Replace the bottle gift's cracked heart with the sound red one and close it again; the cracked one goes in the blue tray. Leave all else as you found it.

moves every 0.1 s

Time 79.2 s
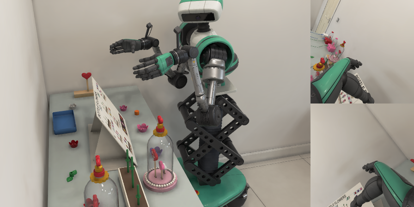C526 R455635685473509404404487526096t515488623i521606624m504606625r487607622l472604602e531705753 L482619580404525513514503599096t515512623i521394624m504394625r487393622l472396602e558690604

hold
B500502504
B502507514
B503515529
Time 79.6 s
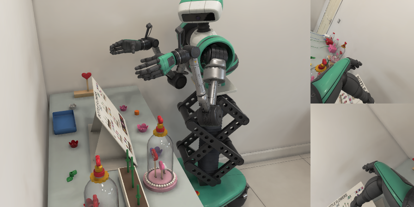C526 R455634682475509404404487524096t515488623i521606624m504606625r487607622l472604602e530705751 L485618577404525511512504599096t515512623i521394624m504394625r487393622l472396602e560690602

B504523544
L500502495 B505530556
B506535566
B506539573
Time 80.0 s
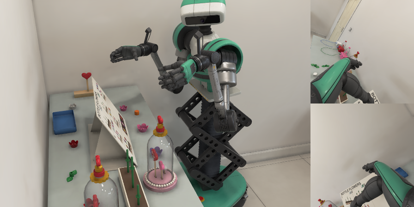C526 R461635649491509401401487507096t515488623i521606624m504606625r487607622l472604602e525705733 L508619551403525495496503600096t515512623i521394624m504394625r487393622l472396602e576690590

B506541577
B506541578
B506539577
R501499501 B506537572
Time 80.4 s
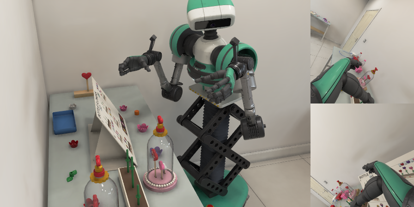C526 R478635609513509401402487486096t515488623i521606624m504606625r487607622l472604602e521705705 L544619523407525474474503597096t515512623i521394624m504394625r487393622l472396602e602690577

B506533563
B505527552
B503520539
B502513525
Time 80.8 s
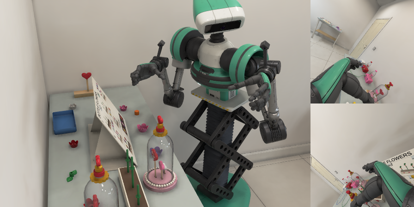C526 R493635586526509404405487473096t515488623i521606624m504606625r487607622l472604602e522705686 L570619510411525462461503592096t515512623i521394624m504394625r487393622l472396602e622690571

hold
hold
hold
hold
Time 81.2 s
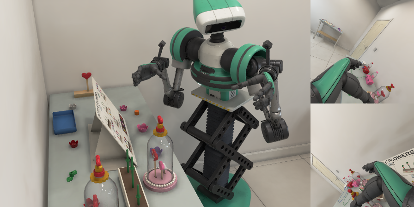C526 R493635586527509404405487472096t515488623i521606624m504606625r487607622l472604602e522705684 L571619511411525461460503592096t515512623i521394624m504394625r487393622l472396602e624690571

hold
hold
Lt500501499i500498499
Lt500508497i500491496m500495498r500498499
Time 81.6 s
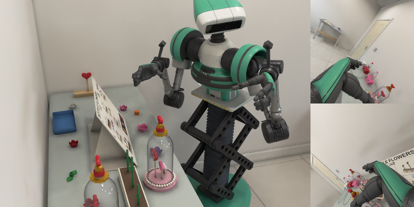C526 R493635586527509404405487472096t515488623i521606624m504606625r487607622l472604602e522705684 L572619510411525461460503592096t515512623i521394624m504394625r487393622l472396602e624690571

Lt499515492i500484491m500490494r500492495l499495497
Lt500520487i500479485m500482487r500485490l499489492
Lt500517487i500484488m500482486r500483488l498483485
Lt500510491i500490490
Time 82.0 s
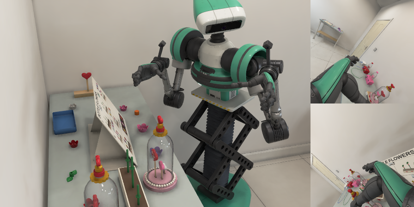C526 R493635586527509404405487472096t515488623i521606624m504606625r487607622l472604602e522705684 L572619510411525461460503592096t515533610i521374611m504374612r487377611l470382592e624690571

Li500495494m500493494r500492494
Lt500501498m500497498r500494495l500496495
Lt500500499l499496495
hold
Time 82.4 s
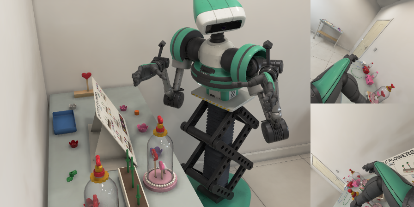C526 R493635586527509404405487472096t515488623i521606624m504606625r487607622l472604602e522705684 L572619511411525461460503592096t515536607i521371607m504370608r487369605l470377586e624690571

Ri501500500r500489501l500498501
Ri502500500m501500500r500458494l502476507
Ri502500500m502500500r502437467l506446496
Rm502500500r503450448l507439468
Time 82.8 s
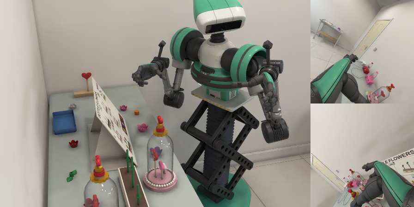C526 R493635586527509404405487472096t515488623i523605624m505606625r488550602l476562605e522705684 L572619511411525461460503592096t515536606i521371607m504370608r487369604l470376585e624690571

Rl505462455
Rl501489465
Rl500500486
Ri500498501r500501495l500501494 Li500500501m500501501r500501501l500501501
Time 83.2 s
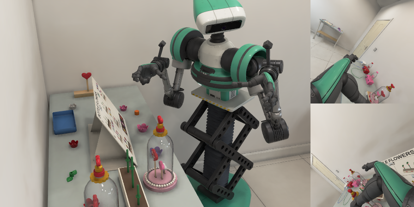C526 R493635586527509404405487472096t515488623i523606624m506606625r490540570l478538563e522705684 L572619511411525461460503592096t515536606i521370607m504370608r487369604l470376585e624690571

R499496494503500500500t500506501i500491501m500494500e489495493 L494506503500502499500t500494506i500506506m500506506r500506505l502505506
R497489485506500501500t500511501i500486501m500488500e471487482 L485516507501504497500t500489509i500511509m500511509r500511509
R495485477511500502500t500512501i501488500m500488500r500500499e454476474 L475527510502506494500t500489508i500505503m500503501r500506505l501502502
R493488471515500502500t500513500i501490500m500488500e446467472 L467536513502508492500t500501499i500502501m500502501r500501501l501503503
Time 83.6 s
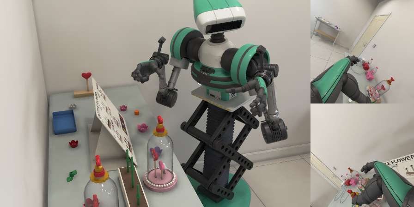C526 R492631579527520406405488470078t515500624i524591625m506594625r490540566l478539560e513701677 L565627514411530466466504594096t515526615i521378613m504377614r487378612l471382591e624692574

R492494470517501502500t500512500i500489500m500488500e447462477 L463540515502510492500t500501499i500503502m500503502r500502502
R494504471518501502500t500513500i500489500m500488500e453462485 L462541517502511492500i500503503m500504504
R495516475518501502500t500506500i500500499e460466494 L463541517502510491500t500498502r500503502
R495528478518500502500t501515499i500494500m500494499r500500498l500501498e467471501 L462541516503510491500i500501501m500501501
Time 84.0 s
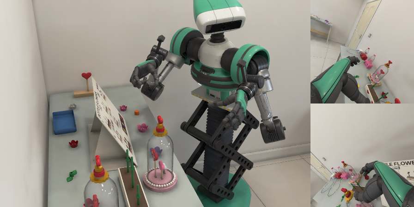C526 R490635568525543413405493469055t515512624i524582625m506581625r490540566l478539560e493686670 L549644520411542480480504598096t515527614i521381616m504380617r487380613l472384593e626697581

R495537480518500502500t500501500i500497500m500498500r499500500l501500500e471474505 L462542516503510491500t500499501
R496542481518500502500t500502500i500498500m500498500r499500500e475474504 L462541516502510491500t500497502i500502501m500502501
R496542482517500502500t501520496i499489499m500487498r500500499l500500499e480476501 L463541516502510491500t501483507i500511505m500506502
R497540484516500502500t499500500i500499500m500498500r501500500l500501500e487480497 L464538515502510492500t500499500i500499500m500500499
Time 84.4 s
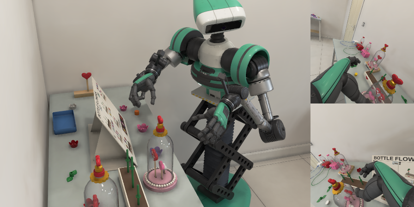C526 R488653560523564426405497468032t516526623i523573625m506573624r490540565l479539559e483675671 L533662527416553494495502600096t515518619i521387619m504384619r487380613l472384593e626698584

R497534487513500502500l500500501e495487493 L469533513502508493500i500497498m500498499
R499526490510500501500r500500501l500500501e500493492 L476526510502506495500i500494497
R500516493507500501500 L486516507501504497500
R500507497t501499500 L494506503
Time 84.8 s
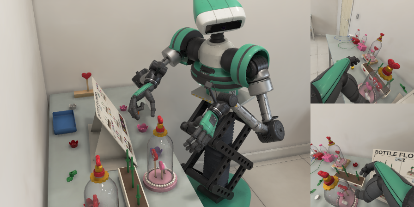C526 R488663557522573435405500468046t514517624i524577625m506577625r490540566l478539560e482672668 L525671531419558502502500600096t515525615i521381616m504381617r487380613l472384593e624698583

hold
hold
hold
hold
L490508501t500498502i500504503m500503503r500503502l500504503
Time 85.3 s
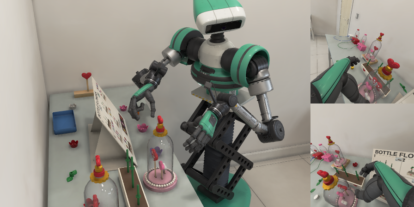C526 R488663557522573436405500468046t515517624i524577625m506577625r490540566l478539560e482672668 L525671531419558502502500600096t515525615i521381616m504381617r487380613l472384593e624698583

L480517501500500499500t500496503i500505503m500505503r500505503l500505504
L473522501i500506504m500505504r500505503l500505504
L471522501t500497502m500504502r500504503
L471523501
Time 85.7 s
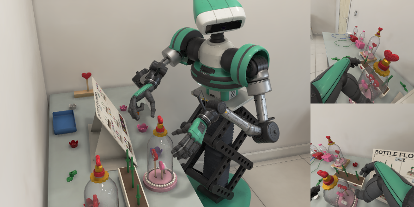C526 R488663557521573435405500468046t515517624i524577625m506577625r490540566l478539560e482672668 L514680531419559502503500600096t515521618i521387620m504386621r487386617l472389598e619700584

L472522501t500498501m500501500
L476520501500500500500i500503501m500502500
L480516501t500501499i500501500m500500501
L489509501t500499500m500499500
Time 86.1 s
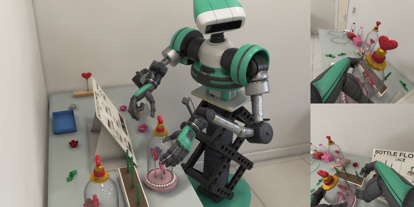C526 R488663557521573435405500468046t515517624i524577625m506577625r490540566l478539560e482672668 L504688531420559502503500600096t515520619i521389621m504387622r487387618l472390598e613702586

Li500498499m500499500
Li500499500
hold
L500500500
hold
Lt501494503i501505502m500505501r499505502
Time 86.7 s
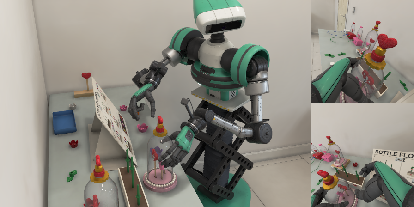C526 R488663557522573435405500468046t515517624i524577625m506577625r490540566l478539560e482672668 L504688531419559502502500600096t515518619i521388621m504387622r487387618l472390598e612702586

Lt501492503r498505502
Lt501496502i501505502m499505501r499505502
Lt501495502i501505502m500505501r499505501
Lt501492503m500505501r500505501
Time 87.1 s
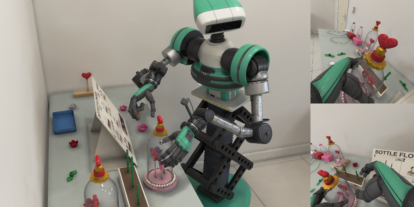C526 R488663557522573435405500468046t515517624i524577625m506577625r490540566l478539560e482672668 L504688531419559502502500600096t516513622i522393623m503393623r486393620l472390598e612702586

Li501504501m500505501r500505501
Lt501491503i500504501m500505501r500505501
Lt502490502m500505500r500505501
Lr500505501
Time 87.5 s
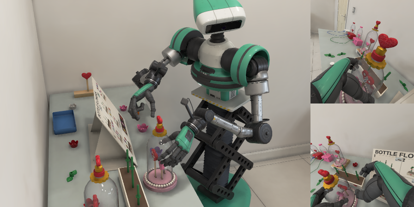C526 R488663557522573435405500468046t515517624i524577625m506577625r490540566l478539560e482672668 L504688531419559502502500600096t517510623i523394623m504397624r486399621l472390598e612702586

Lt500491502r500505501
hold
hold
L500492500
L500483500e496496491
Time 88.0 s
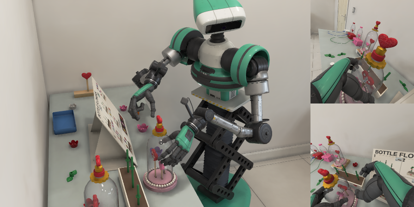C526 R488663557522573435405500468046t515517624i524577625m506577625r490540566l478539560e482672668 L504686531419559502502500600096t517509623i522394623m503398623r486401622l472390598e611702586

L500472500e493493487
L500467500e488492485
L500455500e481489481
L500446500e476485477
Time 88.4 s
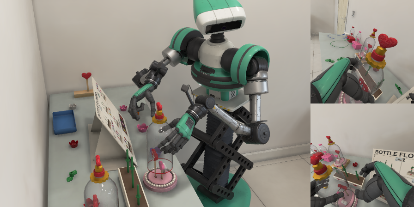C526 R488663557521573435405500468046t515517624i524577625m506577625r490540566l478539560e482672668 L504671531419559502502500600096t517509624i522394623m504398623r486401622l472390598e607699580

L500440500e472479474
L501440499
L505441496
R500501500499500499500 L512446491
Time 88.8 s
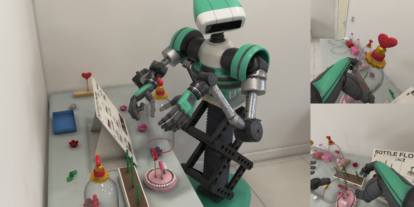C526 R488663557522573435405500468046t515517624i524577625m506577625r490540566l478539560e482672668 L505647530419559502502500600096t517508624i522394623m504398623r486401622l472390598e596689569

R502508497496501498500 L526462481
R503516494493501498500 L539479471
R506526491489501497500 L545494466
R506531489486501496500 L544503467
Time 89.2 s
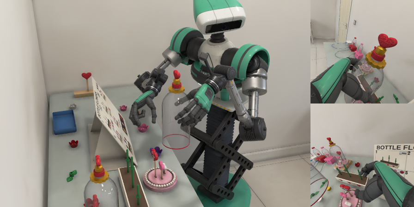C526 R489670554524564427405500469046t515517624i524577625m506577625r490540566l478539560e485677671 L521640519419559502503500600096t517508624i522394623m504398623r486401622l472390598e598685564

R506533489485501495500 L536511473
R504529490486502496500 L527514481
R504524492489501497500e512517509 L514511490
R504518494492501498500e509511506
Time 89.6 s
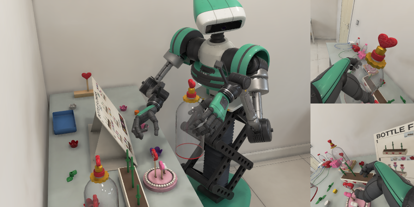C526 R491681549526550417405500470046t515517624i524577625m506577625r490540566l478539560e491687676 L530644512419559502503500600096t517508624i522394623m503398623r486401622l472390598e606688566

R502510497495501499500 L500500500
R501503499498500499500
hold
hold
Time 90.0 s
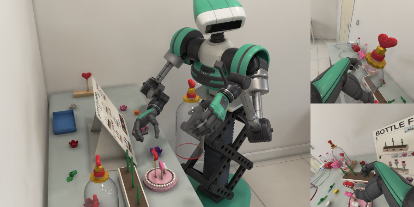C526 R491683548526547416404500471046t515517624i524577625m506577625r490540566l478539560e492688677 L530644512420559502502500600096t517508624i522394623m503398623r486401622l472390598e606688566

hold
hold
R500499501
L500499501
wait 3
R502505489t500505500i500495500m500495500
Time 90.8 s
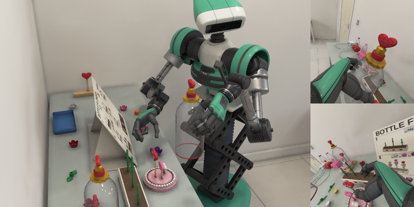C526 R491682548526547416404500471045t515517624i524577625m506577625r490540566l478539560e492688677 L530644512420559502502500600096t517508624i522394623m503398623r486401622l472390598e606688566

R505511478500501499500
R507515471t500505500i500495500m500495500
R507515472t500504500i500495500m500495500
R507514474499501500500t500503500i500495500m500495500
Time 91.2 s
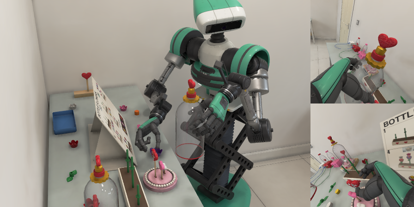C526 R494688537526547416404501471032t515523624i524570625m506570625r490540566l478539560e497688669 L530644512420559502502500600096t517508624i522394623m503398623r486401622l472390598e606688566

R506512478t500503500i500495500m500495500e510496482
R504507487t500504500i500495500m500495500
R501502495500500500500i500495500m500495500
R500500500t499504500i500495500m500495500
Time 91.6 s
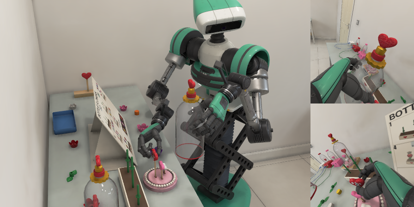C526 R496691532526546415404501472022t516527624i524564625m506564625r490540566l478539560e500687664 L530644512420559502502500600096t517508624i522394623m503398623r486401622l472390598e606688566

Rt499504500i500495500m500495500
Rt500504500i500495500m500495500
Rt500504500i500495500m500495500
Rt500504500i500494500m500495500
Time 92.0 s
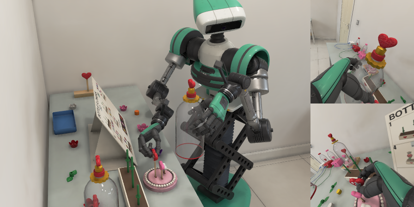C526 R495691532526546415404501472011t515531624i524558626m506558625r490540566l478539560e500687664 L530644512420559502502500600096t517508624i522394623m503398623r486401622l472390598e606688566

Rt500504500i500494500m500495500
Rt500499500m500497500
Rt501508498i499497498m500498498r500500499l501500499
Rt501516495i498495497m500495497r500500497l501500497
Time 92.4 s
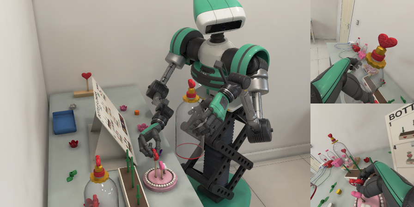C526 R495691532526546415404501472009t515532625i524555626m506555625r490540565l479539559e500687664 L530644512420559502502500600096t517508624i522394623m503398623r486401622l472390598e606688566

Rt502522493i498493497m500493496
Rt502519493i498492496r500500497l501500497
Ri498490496m499491496r500500497l501500497
R500498500t502518494
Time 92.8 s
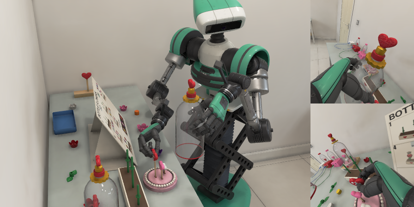C526 R495691532526546415404501472007t515534624i524555625m506556625r490540561l479539555e500687664 L530644512420559502502500600096t517508624i522394623m503398623r486401622l472390598e606688566

R500489500r500500497l500500498
R500478500
R500466500r500501497l500500498
R498459502501500500500e490486493
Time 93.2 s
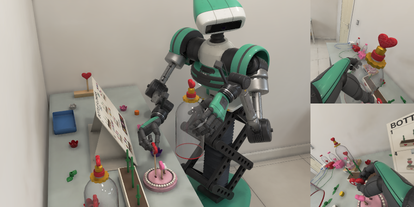C526 R495681532526546415404501472007t515534624i524555625m506555625r490540558l479539553e499685663 L530644512420559502502500600096t517508624i522394623m503398623r486401622l472390598e606688566

R492453508503499501500e483481495
R484450515505499502500r499501498l500501499e478478499
R478449520507498503500e476476501
R476450522508498504500e476474502
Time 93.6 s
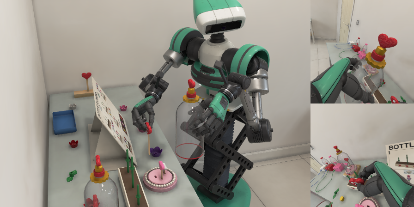C526 R489662539525553419405501470007t515534624i524555625m506555625r490541556l478540552e491676662 L530644512420559502502500600096t517508624i522394623m503398623r486401622l472390598e606688566

R476451523508498504500r500502499l500501499e476470503
R476451523508498503500e472461506
R475450523508498503500e474459506
R475451523508498503500e480462504
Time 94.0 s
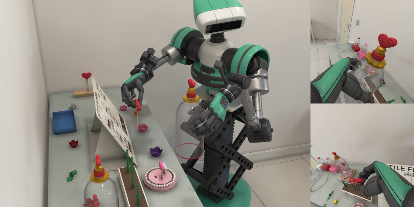C526 R479642548524563426405499468007t515534624i524555625m506555625r490543556l478541551e480662663 L530644512419559502502500600096t517508624i522394623m503398623r486401622l472390598e606688566

R475451523508498503500e486465502
R475451523508498504500e488464502
R474452525508498504500
R473455527509498504500
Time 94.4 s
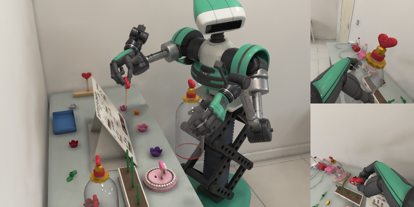C526 R468624558523572435406498465007t515534624i524555625m506555625r490543556l478541551e475648664 L530644512420559502502500600096t517508624i522394623m503398623r486401622l472390598e606688566

R469461530509498504500
R466467532509498504500
R463475535509498503500
R461481538509498504500
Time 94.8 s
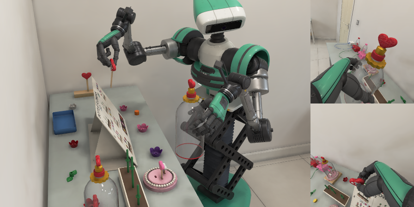C526 R456612570521580444407497462007t515534624i524555625m506555625r490543556l478541551e472636667 L530644512419559502502500600096t517508624i522394623m503398623r486401622l472390598e606688566

R460489540508498504500
R459495540508498504500
R459498540508498503500e491489524
R459499540508498503500e492488523
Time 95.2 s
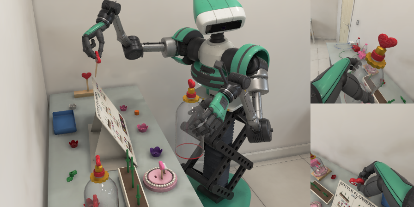C526 R437610588518588455409497459007t515534624i524555625m506555625r490543556l478541551e468631676 L530644512420559502502500600096t517508624i522394623m503398623r486401622l472390598e606688566

R459501540508498504500e494492520
R460505540508498504500
R461512539509498504500
R462519537509498504500
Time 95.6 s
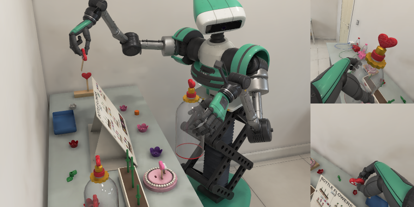C526 R420613604514593466410497455007t515534624i524555625m506555625r490543556l478541551e466629684 L530644512419559502502500600096t517508624i522394623m503398623r486401622l472390598e606688566

R465527534509498504500
R467533532509498504500
R471540529509499504500
R473543526508499504500
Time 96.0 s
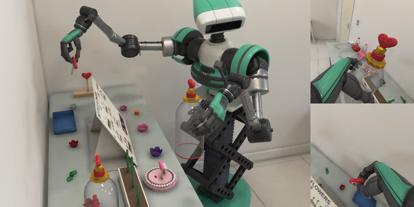C526 R406628617509597478412498453007t515534624i524555625m506555625r490543556l478541551e464633691 L530644512420559502502500600096t517508624i522394623m503398623r486401622l472390598e606688566

R475545525508498504500
R475544525508498504500
R476545525508498503500
R476545524508498503500
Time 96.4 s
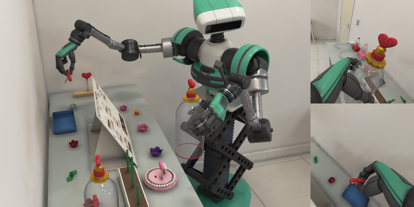C526 R396646627505599489413499450007t515534624i524555625m506555625r490543556l478541551e463641698 L530644512420559502502500600096t517508624i522394623m503398623r486401622l472390598e606688566

R476546524508498504500
R476546524508498504500
R478548522507498503500
R481549519506499503500
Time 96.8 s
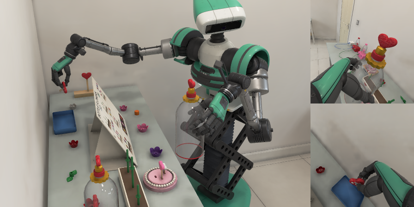C526 R386666636500600500415500448007t515534624i524555625m506555625r490543556l478541551e464647702 L530644512420559502502500600096t517508624i522394623m503398623r486401622l472390598e606688566

R487551514504499502500
R493549508502499502500
R497541504501500501500
R499530502
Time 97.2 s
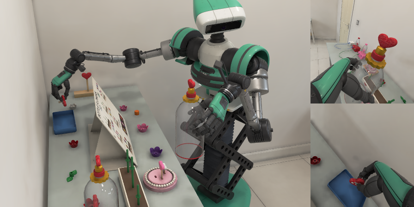C526 R382684639498600503415500447007t515534624i524555625m506555625r490543556l478541551e466655706 L530644512420559502502500600096t517508624i522394623m503398623r486401622l472390598e606688566

R500516500
Ri498491497l500501500
hold
hold
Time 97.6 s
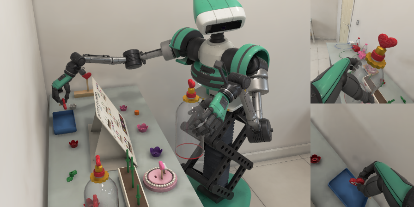C526 R382687639498600503415500448007t515534624i524555626m506555625r490543556l478542551e466657706 L530644512420559502502500600096t517508624i522394623m503398623r486401622l472390598e606688566

R500511500
R500523499
R499531499
R499529499
